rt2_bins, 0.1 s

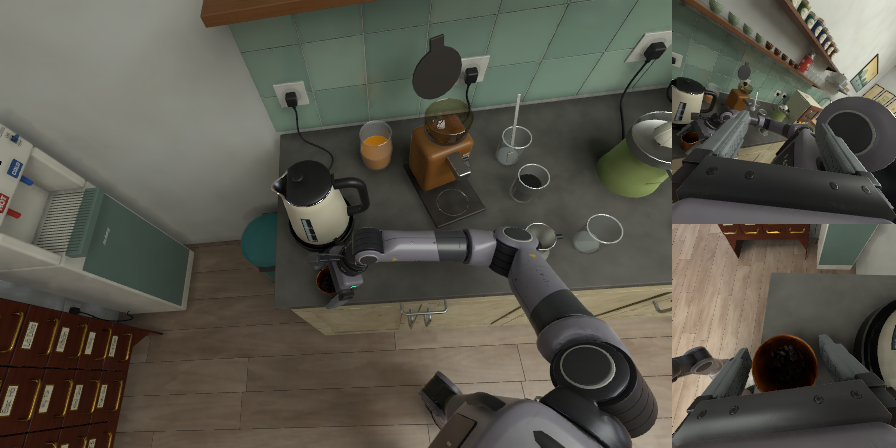R 500 -140 31, 29 48 -83, 87 -50 1, 94. L 272 100 519, 6 -99 -9, -90 -9 43, 94. Camera 249 -74 866, 37 -22 -90, -73 -67 -14

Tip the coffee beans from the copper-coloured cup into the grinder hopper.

0 128 128 128 128 128 128 109 128 128 128 128 128 128 0
